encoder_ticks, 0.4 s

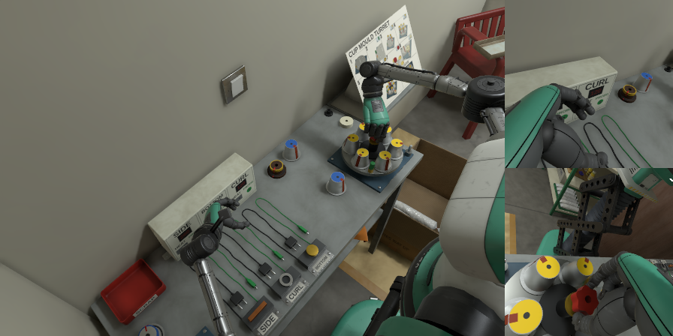R joints 83 68 -89 67 116 -108 -135, 399 -453 126, 0 1 -100, -72 69 1, 21, tips 16 21 125, 15 70 126, 7 44 72, -10 40 65, -21 39 58. L joints 48 38 -42 86 88 -57 17, 555 71 163, -25 -66 -71, -94 35 0, 54, tips 15 -12 125, 24 -81 126, 7 -81 125, -10 -40 66, -22 -39 59. Torso joints 323. Base. Camera 145 384 1000, 45 -43 -78, -77 -63 -10
2990,2820,1040,2807,3363,815,508,21,16,21,125,15,70,126,7,44,72,-10,40,65,-21,39,58,2600,2475,1573,3021,3051,1403,2243,54,15,-12,125,24,-81,126,7,-81,125,-10,-40,66,-22,-39,59,323,0,0,2048

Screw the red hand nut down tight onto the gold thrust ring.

2930,2957,1089,2909,3487,1045,868,5,16,40,119,17,52,121,7,44,68,-10,40,61,-21,40,54,2600,2476,1574,3021,3052,1403,2243,54,15,-11,125,24,-81,126,7,-81,125,-10,-40,66,-21,-40,58,323,0,0,2048
